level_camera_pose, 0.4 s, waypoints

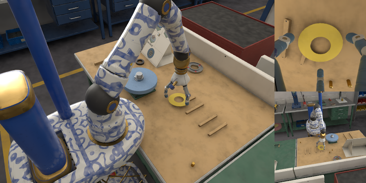R 222 722 710, 9 99 -10, -40 12 91, 118, tips 0 -67 146, 58 33 147, -58 34 146. Base. Camera 759, 0 70 72, 100 0 0
R556681427509599490460512591118t500500500i500500500m500500500 B500500500

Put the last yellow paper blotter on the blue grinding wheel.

R556685428508599488461515591118i500500499
